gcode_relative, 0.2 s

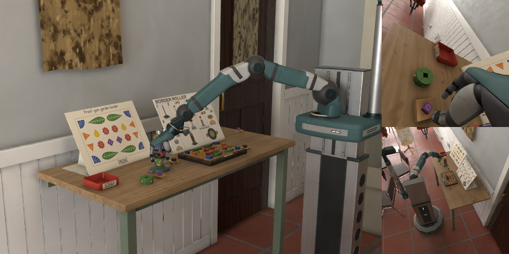R 624 -467 72, -3 -3 -100, 79 -61 -1, 18, tips 15 24 125, 15 70 126, 6 43 74. Base. Camera 1977 936 674, -72 -65 -23, -67 74 0

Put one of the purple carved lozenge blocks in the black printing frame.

G91 G1 X0.6 Y0.4 Z-3.9 A0.0 B0.0 C0.0 S17.9
